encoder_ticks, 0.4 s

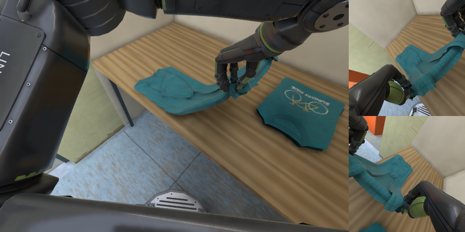R joints 99 41 -74 63 104 -90 -35, 570 -257 284, -9 -12 -99, 47 87 -14, 0, tips 15 37 125, 22 52 126, 4 52 127, -13 47 122, -28 49 110. L joints 121 -11 -92 81 97 -105 129, 394 -120 285, -8 -10 -99, -76 -64 13, 2, tips 16 -34 124, 21 -50 125, 4 -52 127, -13 -47 122, -27 -49 110. Torso joints 383. Base. Head 6 54. Camera 96 4 541, 58 6 -81, 10 -100 0
3170,2514,1209,2763,3231,1024,1646,0,15,37,125,22,52,126,4,52,127,-13,47,122,-28,49,110,3423,1925,998,2975,3156,854,3514,2,16,-34,124,21,-50,125,4,-52,127,-13,-47,122,-27,-49,110,383,0,0,2048,2112,2667

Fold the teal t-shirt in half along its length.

3178,2431,1193,2675,3207,1012,1639,0,21,84,97,18,24,111,5,37,118,-13,47,122,-28,49,110,3404,1993,989,3010,3149,885,3491,0,22,-79,99,18,-24,111,5,-36,118,-13,-47,122,-27,-49,110,383,0,0,2048,2112,2667
